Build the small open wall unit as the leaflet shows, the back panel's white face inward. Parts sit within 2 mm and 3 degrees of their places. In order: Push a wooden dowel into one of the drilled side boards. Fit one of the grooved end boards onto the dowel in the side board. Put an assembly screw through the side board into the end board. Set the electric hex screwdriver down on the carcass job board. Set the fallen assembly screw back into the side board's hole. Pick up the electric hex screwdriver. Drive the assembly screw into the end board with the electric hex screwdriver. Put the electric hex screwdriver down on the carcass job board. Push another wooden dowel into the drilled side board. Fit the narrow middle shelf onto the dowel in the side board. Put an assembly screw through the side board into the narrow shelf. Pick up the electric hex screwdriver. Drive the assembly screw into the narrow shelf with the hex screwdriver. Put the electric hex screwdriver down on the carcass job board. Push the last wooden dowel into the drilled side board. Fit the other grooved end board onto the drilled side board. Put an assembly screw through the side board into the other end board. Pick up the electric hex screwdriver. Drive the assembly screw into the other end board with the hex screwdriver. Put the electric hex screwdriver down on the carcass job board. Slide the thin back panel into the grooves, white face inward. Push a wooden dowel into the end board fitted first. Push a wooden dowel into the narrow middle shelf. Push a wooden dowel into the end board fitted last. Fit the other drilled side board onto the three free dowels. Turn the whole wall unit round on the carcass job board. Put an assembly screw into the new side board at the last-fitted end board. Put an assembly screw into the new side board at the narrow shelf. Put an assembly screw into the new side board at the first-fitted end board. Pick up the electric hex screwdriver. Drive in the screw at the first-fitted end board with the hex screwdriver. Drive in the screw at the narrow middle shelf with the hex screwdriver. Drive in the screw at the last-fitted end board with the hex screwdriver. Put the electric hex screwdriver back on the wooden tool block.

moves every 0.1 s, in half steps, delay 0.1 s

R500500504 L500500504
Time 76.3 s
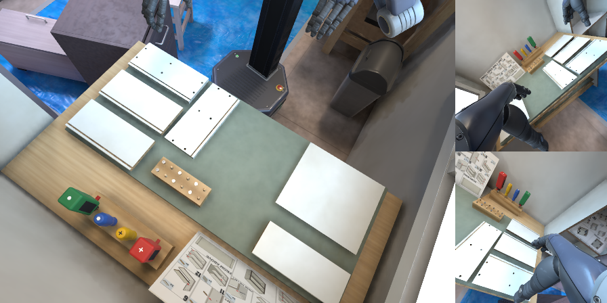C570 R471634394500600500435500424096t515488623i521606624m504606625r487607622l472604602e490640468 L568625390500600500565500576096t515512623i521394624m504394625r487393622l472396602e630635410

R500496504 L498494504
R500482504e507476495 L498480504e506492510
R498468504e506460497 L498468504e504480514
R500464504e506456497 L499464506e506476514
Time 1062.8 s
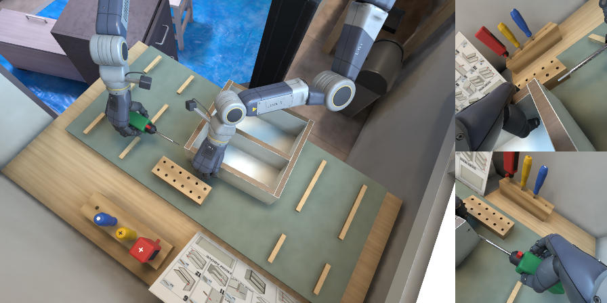C570 R444683337531594513456527414037t514520624i521571626m504571626r488570622l473569609e432611431 L493696309503600502549496587014t515473624i519444625m503444625r487445622l471446609e578651353

Rt498533489i500485496 Lt501503500i500496500m500496500r500495500l500496500
Lt501509500i501487500m500487500r500487500l500485500
Lt500509500i502488500m501488500r501489500
Li502491500r501491500l501489500
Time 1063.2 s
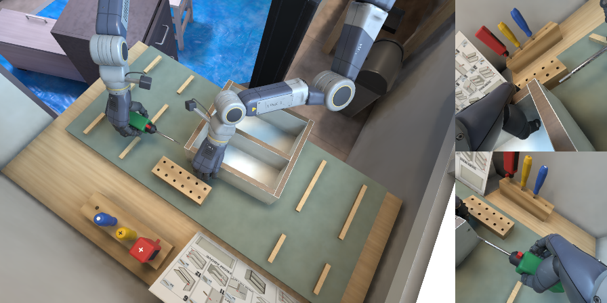C570 R444683337531594513456527414037t514520624i521571626m504571626r488571623l473570609e432611431 L493696309503600503549496587029t516479624i519435625m503435625r487435622l471436610e578651353

Ll501494499
Rt500533490r500494498 Lm500497501r500498500
Lt499499500m500496501l501498500
Lm500496501
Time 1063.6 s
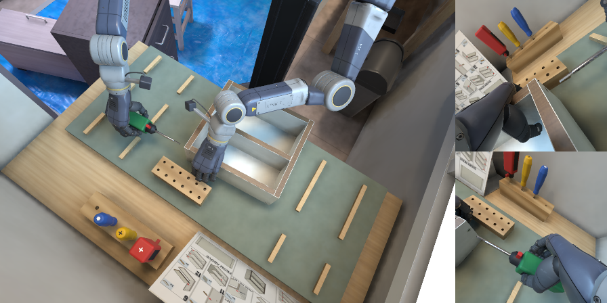C570 R444683337531594513456527414037t514520624i521571626m504571626r488571622l473570609e432611431 L493696309503600503549496587038t515483624i521429625m504431625r488429622l472427609e578651353

Lt500497500m500496501
hold
R497498501 L497502501t500498500
R495490504 L497492501t500498500
R494476511 L497476501
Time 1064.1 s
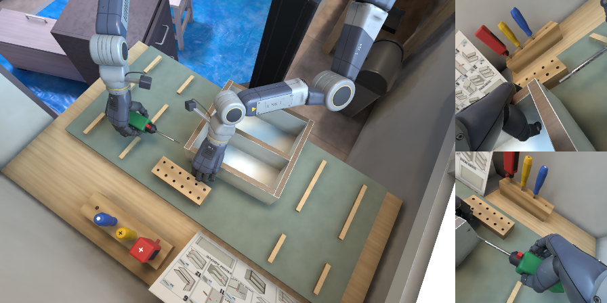C570 R444683337531594513456527414037t514519624i521571626m504571626r488571622l473569609e432611431 L493696309504600503549496587037t515481624i521429625m504428626r488429622l473427609e578651353

R492456519 L497452501m500499500
R491438525t501533490m500490496 L498432504t500499500m500502499
R492430528e490454515 L498420504t500498500
R493434526e492454516 L498420504
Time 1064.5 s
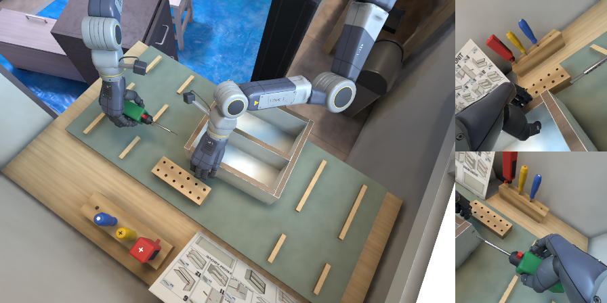C570 R443670342531594513456526414037t514519624i521571626m504571626r488570622l473569609e429604437 L493682309503600503549495587035t515479624i521429625m504428625r488429622l473427609e577648350

R492450520e495466509 L503426504
R493468512e498476499 L509436505
R497486505 L524438506
R498496504 L542440511500502500500
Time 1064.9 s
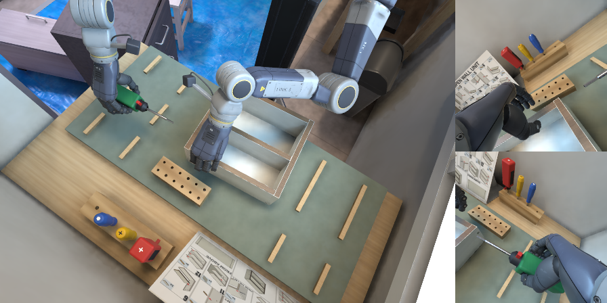C570 R442662344531594513456527414037t514519624i521571626m504571626r488570622l473569609e428599440 L495666310503600503549495587034t515478624i521429625m504429625r488429622l473427609e576644346

L561444517496504503500
Rt502533490r500495499l500498499 L578452523494506503500e570522505
L589464529491508504500e583532519
L596474532490510506500e589544538
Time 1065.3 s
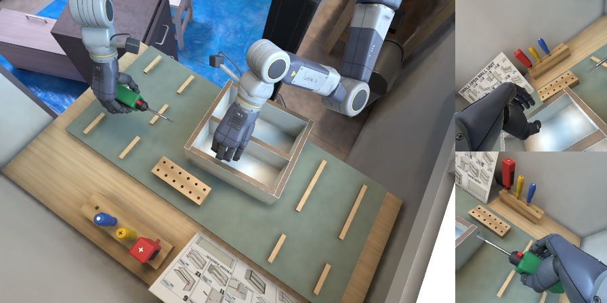C570 R442662344531594513456527414037t515519624i521571626m504571626r487570622l473569609e428599440 L512655314500600498553502585034t515478624i521429625m504429625r488429622l473427609e588648347

L600480533489512508500e588550556
L600482533489512508500e584550569
L596482532490510506500e573544577
L585484531492510507500e556538582
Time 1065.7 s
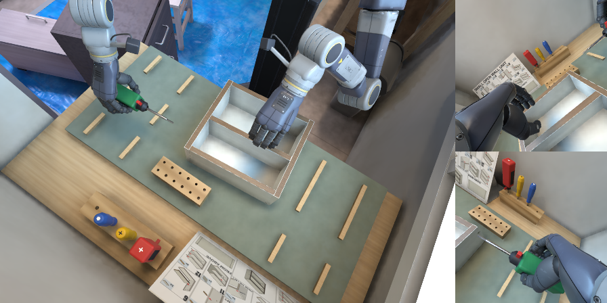C570 R442662344531594513456527414037t515519624i521571626m504571626r487570622l473569609e428599440 L534650321493599490559512580034t515478624i521429625m504429625r488429622l473427609e604658361

L562488524493508505500
L540492514495506502500
L517498507
hold
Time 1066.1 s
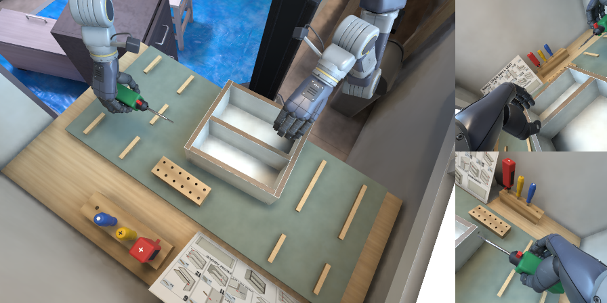C570 R442662345531594513456527414037t515519624i521571626m504571626r487570622l473569609e428599440 L544648324489598486562517576034t515478624i521429625m504429625r488429622l473427609e609662371

hold
hold
B501500501
B507502511
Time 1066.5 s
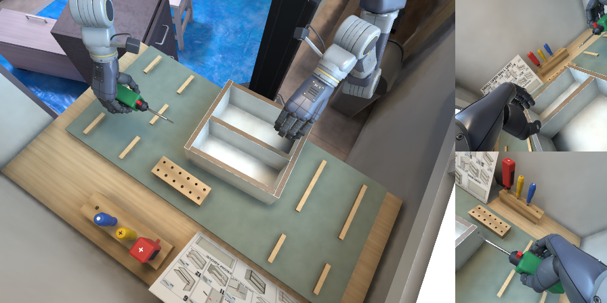C570 R442662344531594513456527414037t515519624i521571626m504571626r487570622l473569609e428599440 L544648324490599486562517576034t515478624i521429625m504429625r488429622l473427609e609662370

B516506528
L497504496 B523510540
B523510539
B516506527
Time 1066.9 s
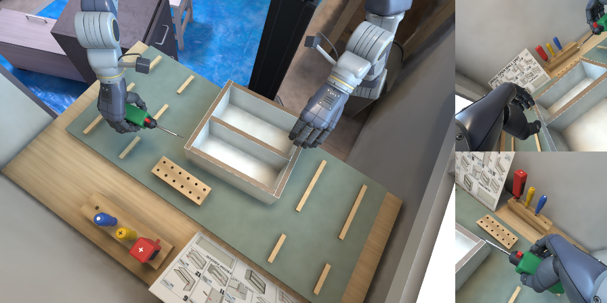C570 R452662323530594517465527410037t515520624i521571626m504571626r487570622l473569609e428599417 L556649314491599486554517582034t515478624i521429625m504429625r488429622l473427609e615662367

hold
hold
hold
hold
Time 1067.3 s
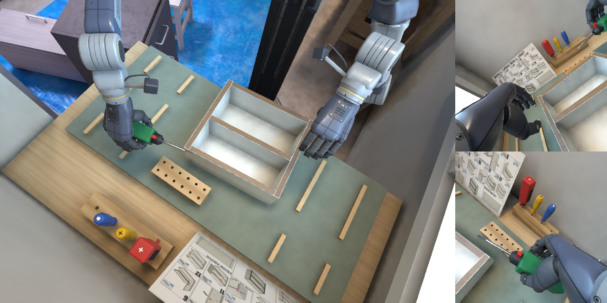C570 R453661321529594517467526409037t515520624i521571626m504571626r487570622l473569609e428599414 L557648314491598485553517583034t515478624i521429625m504429625r488429622l473427609e616662366

hold
hold
hold
hold
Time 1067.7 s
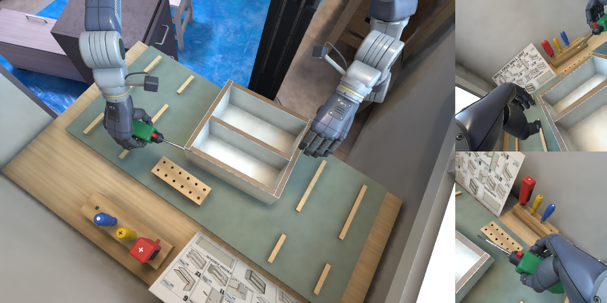C570 R454662320529594517467527409037t515520624i521571626m504571626r487570622l473569609e429599413 L558649312491599486552517583034t515478624i521429625m504429625r488429622l473427609e616662367

hold
Rm500489496r501494498l500498500
R496500500499500502500
R485502494496500507500
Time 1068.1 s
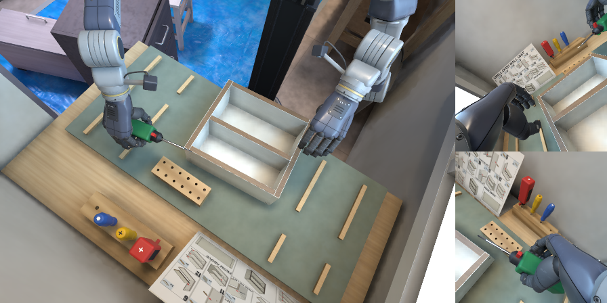C570 R453662321529594517467526409037t515520624i521571626m504571626r488570622l473569609e428599414 L557648313492599485553517583034t515478624i521429625m504429625r488429622l473427609e616662366

R469502490492500511500
R450502487485502519500
R440500482482502526500r500496499
R440496477479498527500
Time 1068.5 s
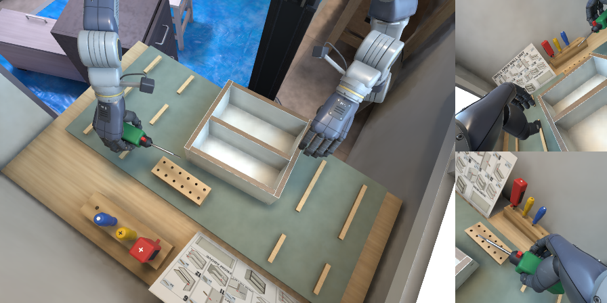C570 R443663316515599507463512408037t516520624i521571626m504571626r488570622l473568609e428599415 L558648313492599485553517583034t515478624i521429625m504429625r488429622l473427609e616662367

R442492474478498529500e500484496
R447490472479496532500
R454484471479494532500
R459480471480492530500
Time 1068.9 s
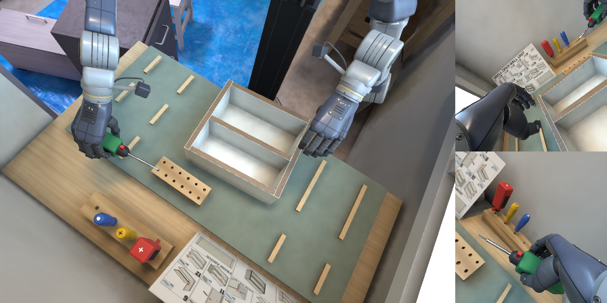C570 R431660309493599490467488406037t516520624i521571626m504571626r488570622l473568609e428598416 L558648313491599485553517583034t515478624i521429625m504429625r488429622l473427609e616662366

R462480473480490530500
R468478474480488530500
R475476475482488529500
R478474477482486529500
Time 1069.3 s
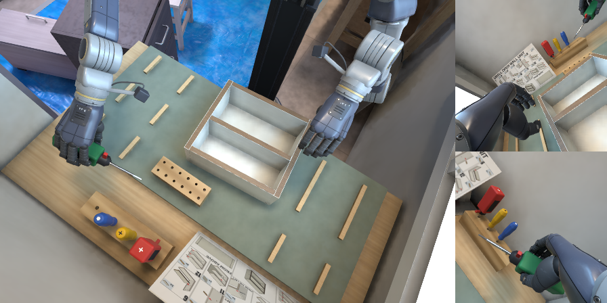C570 R423655302472593474480468407037t516519624i521571626m504570626r488570622l473568609e428601417 L558648313492599485553517583034t515478624i521429625m504429625r488429622l473427609e616662366

R484474478482484529500
R488476480484484530500
R491476482484484530500
R492476485486484531500
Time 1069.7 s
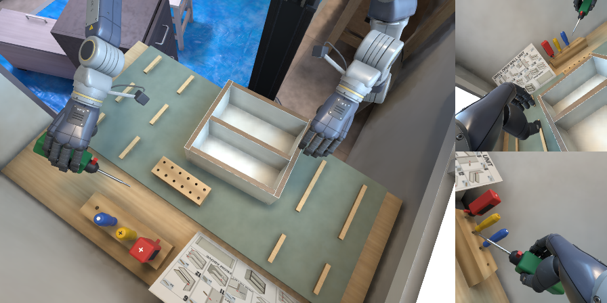C570 R420649296457580459500454411037t516519624i521571626m504570626r488570622l473568609e428607418 L558648313492599485553517583034t515478624i521429625m504429625r488429622l473427609e616662366

R495476488488484532500
R498480490489482530500
R503482490490482531500
R504484493489484533500t499533490i499484496l501499500
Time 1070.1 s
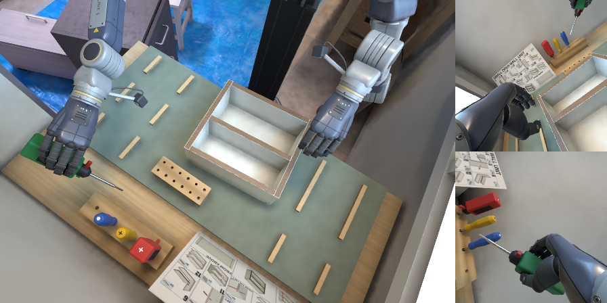C570 R420644293448567447520449416037t516519624i521571626m504570626r488570622l473568609e429613420 L558648313492599485553517583034t515478624i521429625m504429625r488429622l473427609e616662366

R505486496492484532500
R506490497494482533500
R508492497496482534500
R511498501497484532500
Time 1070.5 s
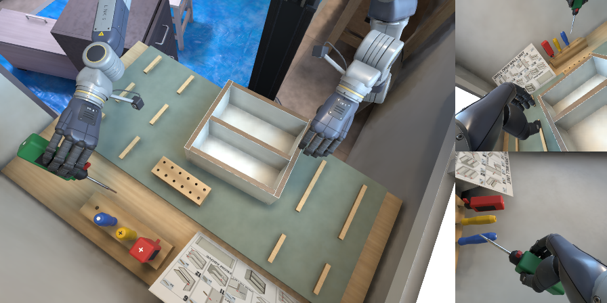C570 R421640291440547435546454424036t516519625i520571626m503570626r488570622l473568609e432623422 L558648313492599485553517583034t515478624i521429625m504429625r488429622l473427609e616662366

R510502503498484533500
R512506504500484534500
R512512504503486533500t498532490m501489496r501496499l499499500
R512518504506486532500
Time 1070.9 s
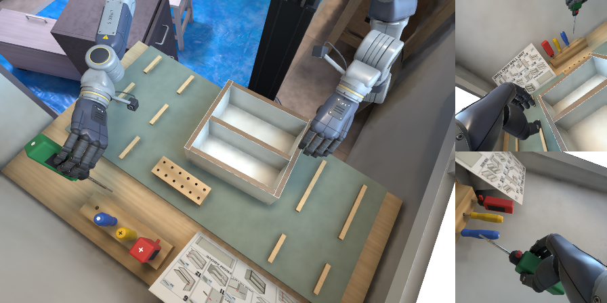C570 R424641291438531428565469431036t516519624i520571626m504570626r488570622l473568609e435629424 L558648313492599485553517583034t515478624i521429625m504429625r488429622l473427609e616662366

R510522507508486531500
R509530509511486531500
R503532504512488529500
R494536490512492524500
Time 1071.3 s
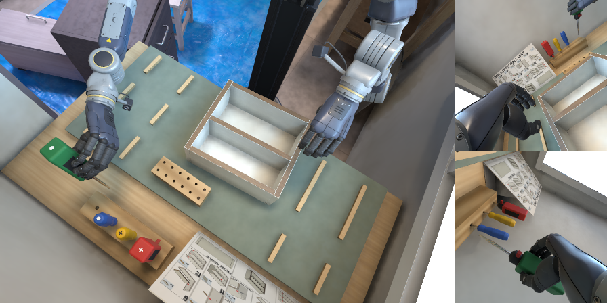C570 R426646292439522424577491436036t516519624i520571626m504570626r488570622l473568609e434629425 L558648313492599485553517583034t515478624i521429625m504429625r488429622l473427609e616662366

R484534471510494519500
R472532449505496512500
R469530443
R477528454t497532490l501498500e534522439
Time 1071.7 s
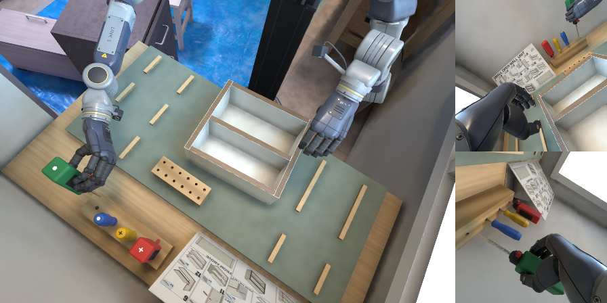C570 R422654282440519423579501439036t516519624i520571626m504570626r488570622l473568609e439632414 L558648313492599485553517583034t515478624i521429625m504429625r488429622l473427609e616662366

R484522471e528514456
R489516487500500500500e517506473
R493510496
R496504500
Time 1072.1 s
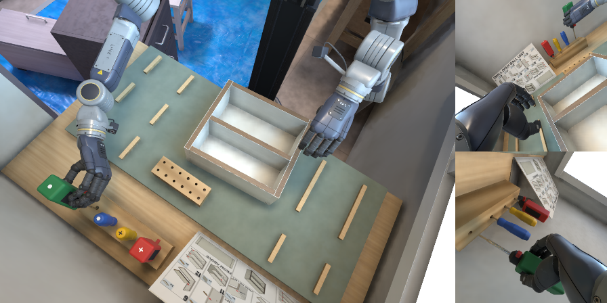C570 R419657277440520423579502439036t516519624i520571626m504570626r488570622l473568609e444635407 L558648313492599485553517583034t515478624i521429625m504429625r488429622l473427609e616662367

hold
hold
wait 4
R499498502
hold
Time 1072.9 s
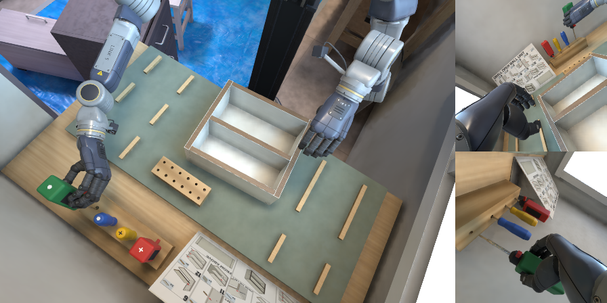C570 R419657277440520423579502439036t516519624i520571626m504570626r488570622l473568609e444636407 L558648313492599485553517583034t515478624i521429625m504429625r488429622l473427609e616662367

hold
hold
R498502504502500501500
R498506504505500503500
R498508504505500503500
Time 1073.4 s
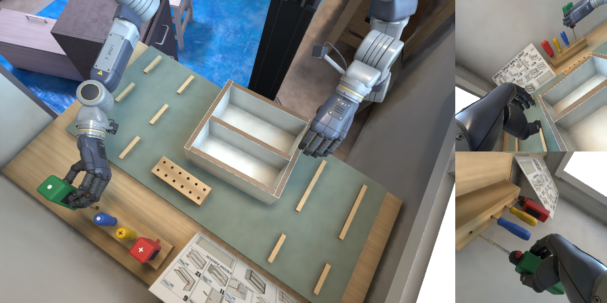C570 R420657277440520423579503439036t516519624i520571626m504570626r488570622l473568609e443634408 L558648313492599485553517583034t515478624i521429625m504429625r488429622l473427609e616662367

R498508504504500505500
R499508502
hold
Rt496532490i500484496r500496499l499499500
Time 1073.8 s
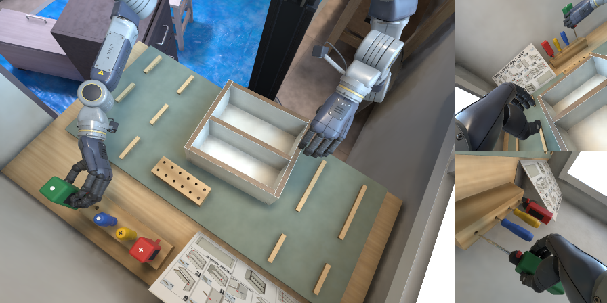C570 R420659277439521424579506439036t516519624i520571626m504570626r488570622l473568609e442633407 L558648313492599485553517583034t515478624i521429625m504429625r488429622l473427609e616662367

hold
hold
hold
hold
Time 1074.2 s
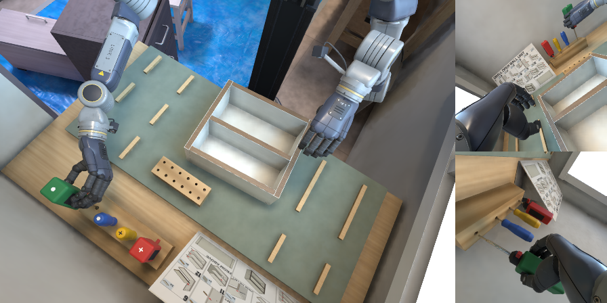C570 R420659277439521424579506439036t515519624i521571626m504570626r488570622l472568609e442633407 L558648313492599485553517583034t515478624i521429625m504429625r488429622l473427609e616662367

R497504501
R497506501
R499510502
R499512502l501497500
R499514502
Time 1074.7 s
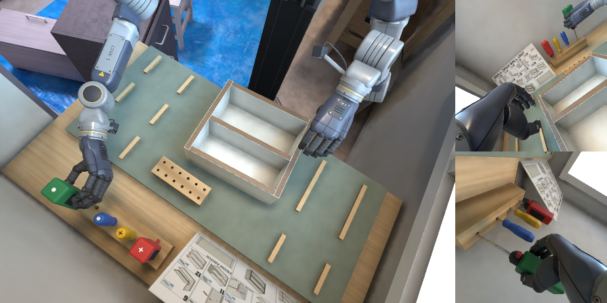C570 R420660277439521424579506439036t515519624i521571626m504570626r488570622l472568609e443635407 L558648313492599485553517583034t515478624i521429625m504429625r488429622l473427609e616662367

R497512501
R497510501
R499506502
hold
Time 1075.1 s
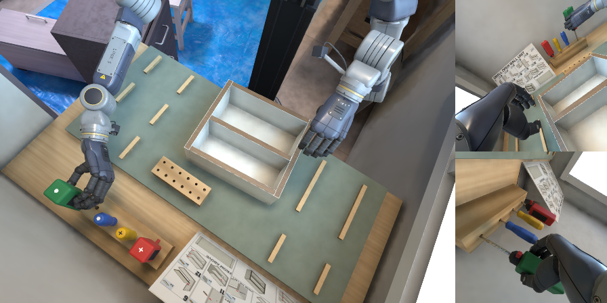C570 R420662277439521423579506439036t515519624i521571626m504570626r488570622l473568609e444636407 L558648313492599485553517583034t515478624i521429625m504429625r488429622l473427609e616662367

hold
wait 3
R497506501
R497510501
R497516501
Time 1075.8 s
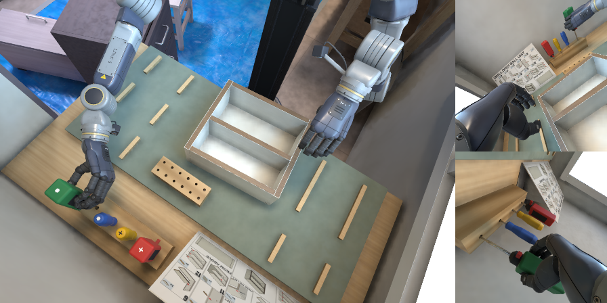C570 R420662277439520423579506439037t514519624i520571626m504570626r488570622l473568609e445637407 L558648313491599485553517583034t515478624i521429625m504429625r488429622l473427609e616662367

R496520503t499532490r500496499
R494526503
R493532501
R493532501
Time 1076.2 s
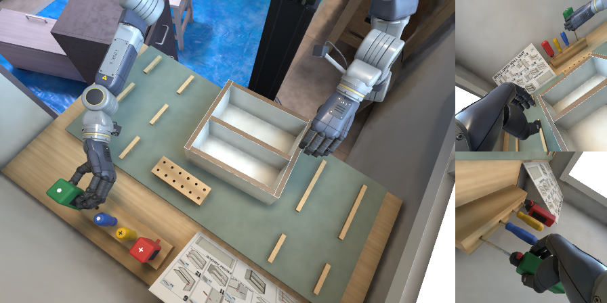C570 R420663277439519423579506439037t512519624i520570626m503570626r487570622l472569610e446638406 L558648313491599485553517583034t515478624i521429625m504429625r488429622l473427609e616662367

R493534501t506533491i501483495m501490497l501498499
hold
hold
R489532503
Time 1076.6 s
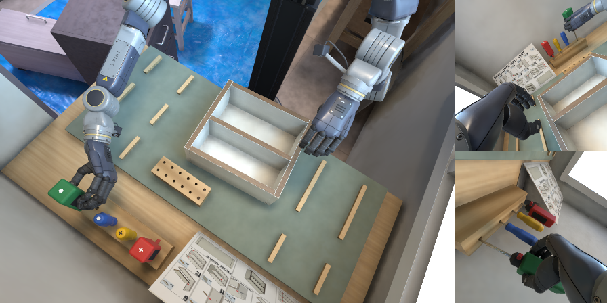C570 R421663277440519423579506439037t512519624i520570626m503570626r487570622l471569609e447639406 L558648313491599485553517583034t515478624i521429625m504429625r488429622l473427609e616662367

hold
hold
hold
hold
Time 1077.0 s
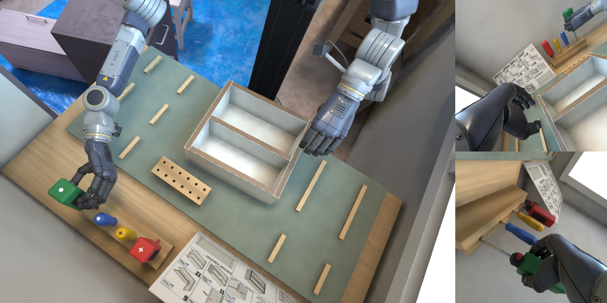C570 R421663277440518423579506439037t512519624i520570626m503570626r487570622l471569609e447639406 L558648313491599485553517583034t515478624i521429625m504429625r488429622l473427609e616662367

hold
hold
hold
hold
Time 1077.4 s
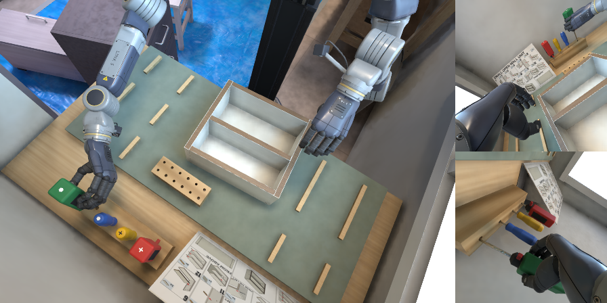C570 R421663277440518423579506439037t512519624i520570626m503570626r487570622l471569609e447639406 L558648313491599485553517583034t515478624i521429625m504429625r488429622l473427609e616662367

hold
hold
hold
hold
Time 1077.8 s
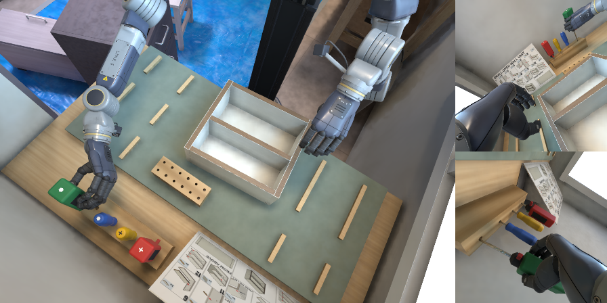C570 R421663277440518423579506439037t512519624i520570626m503570626r487570622l471569609e447639406 L558648313491599485553517583034t515478624i521429625m504429625r488429622l473427609e616662367

hold
hold
hold
hold
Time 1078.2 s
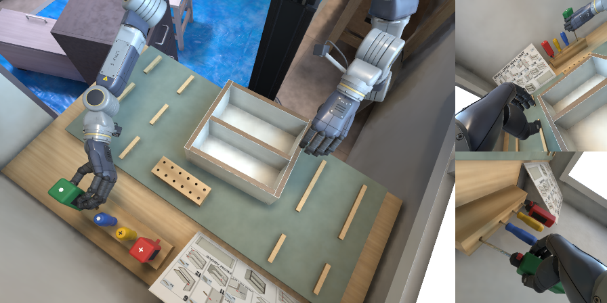C570 R421663277440518423579506439037t512519624i520570626m503570626r487570622l471569609e447639406 L558648313491599485553517583034t515478624i521429625m504429625r488429622l473427609e616662367

hold
hold
hold
hold
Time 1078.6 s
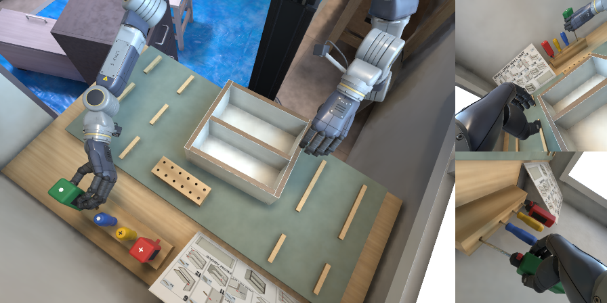C570 R421663277440518423579506439037t512519624i520570626m503570626r487570622l471569609e447639406 L558648313491599485553517583034t515478624i521429625m504429625r488429622l473427609e616662367

hold
hold
hold
hold
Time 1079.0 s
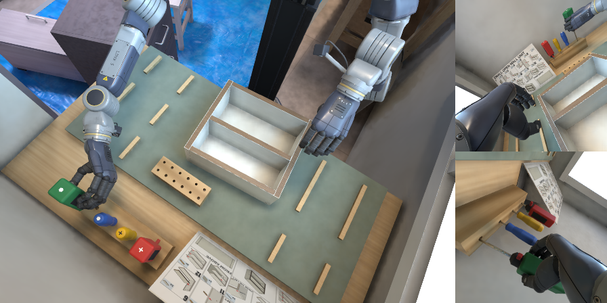C570 R421663277440519423579506439037t512519624i520570626m503570626r487570622l471569609e447639406 L558648313491599485553517583034t515478624i521429625m504429625r488429622l473427609e616662367

hold
hold
hold
hold
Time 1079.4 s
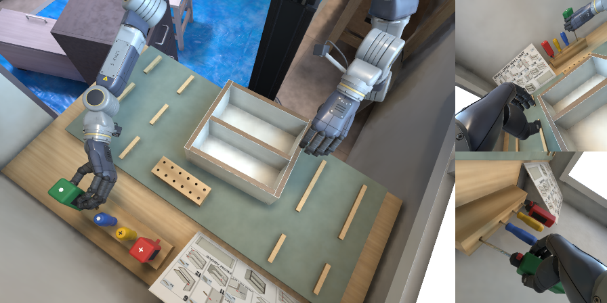C570 R421663277440519423579506439037t512519624i520570626m503570626r487570622l471569609e447639406 L558648313491599485553517583034t515478624i521429625m504429625r488429622l473427609e616662367

hold
hold
hold
hold
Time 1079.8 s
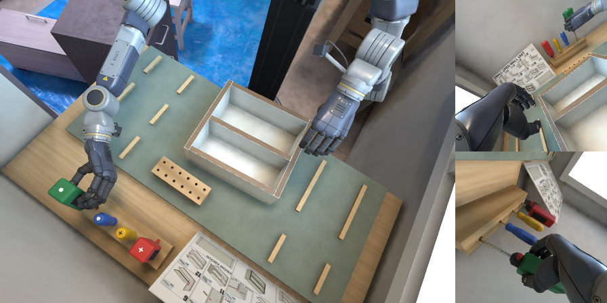C570 R421663277440519423579506439037t512519624i520570626m503570626r487570622l471569609e447639406 L558648313491599485553517583034t515478624i521429625m504429625r488429622l473427609e616662367

hold
hold
hold
hold
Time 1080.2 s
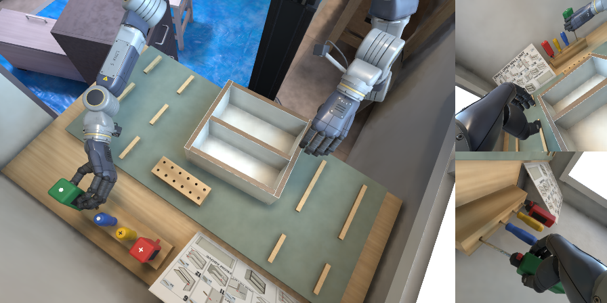C570 R421663277440519423579506439037t512519624i520570626m503570626r487570622l471569609e447639406 L558648313491599485553517583034t515478624i521429625m504429625r488429622l473427609e616662367

hold
hold
hold
R490530502
